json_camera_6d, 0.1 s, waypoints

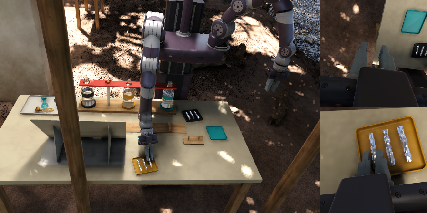R -54 269 1339, 11 99 -8, -96 9 -27, 11. L 585 -95 1371, -10 78 62, -99 -4 -11, 24. Base. Camera 1071, 10 -78 -62
{"right": {"position": [-0.054, 0.269, 1.339], "rotation": [0.256, -0.107, -0.961, -0.960, 0.089, -0.265], "gripper": 0.011}, "left": {"position": [0.585, -0.095, 1.371], "rotation": [0.058, 0.626, -0.778, -0.993, -0.044, -0.109], "gripper": 0.024}, "base": [0.000, 0.000, 0.000]}

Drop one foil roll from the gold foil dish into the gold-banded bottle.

{"right": {"position": [-0.053, 0.250, 1.325], "rotation": [0.255, -0.109, -0.961, -0.960, 0.089, -0.264], "gripper": 0.008}, "left": {"position": [0.586, -0.095, 1.371], "rotation": [0.058, 0.626, -0.778, -0.993, -0.044, -0.109], "gripper": 0.024}, "base": [0.001, 0.001, 0.000]}
